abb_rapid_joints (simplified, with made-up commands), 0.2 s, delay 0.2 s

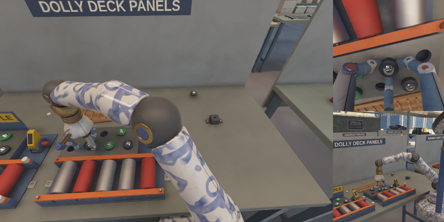R joints -40 37 22 70 -13 77 14, 388 434 907, -1 -1 -100, 68 73 -1, 33, tips 0 -25 146, 22 13 146, -20 13 146. Torso joints 390. Base. Camera 23 147 1419, 73 -3 -69, -5 -100 0
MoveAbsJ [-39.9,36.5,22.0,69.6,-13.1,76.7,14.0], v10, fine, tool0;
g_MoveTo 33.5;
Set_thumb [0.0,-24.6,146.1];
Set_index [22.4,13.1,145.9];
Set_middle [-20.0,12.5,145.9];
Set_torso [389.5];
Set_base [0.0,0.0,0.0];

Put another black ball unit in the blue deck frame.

MoveAbsJ [-40.1,36.8,21.9,69.5,-13.2,76.7,14.2], v10, fine, tool0;
g_MoveTo 19.3;
Set_thumb [0.0,-19.6,144.1];
Set_index [16.9,10.1,143.9];
Set_middle [-14.0,9.0,143.4];
Set_base [0.0,0.1,0.0];
